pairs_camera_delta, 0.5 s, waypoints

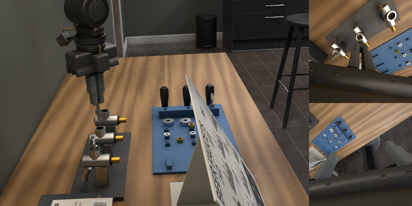R 99 -497 1230, 5 92 40, 36 -39 85, 110. L -134 -10 969, 5 91 40, 74 -30 60, 6. Camera 552, -5 -92 -40

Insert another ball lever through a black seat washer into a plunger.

R: position x=+0 y=+1 z=+0 | L: position x=-2 y=+4 z=+2 rotation rx=-0.1 ry=-0.2 rz=+0.3 grip=-6
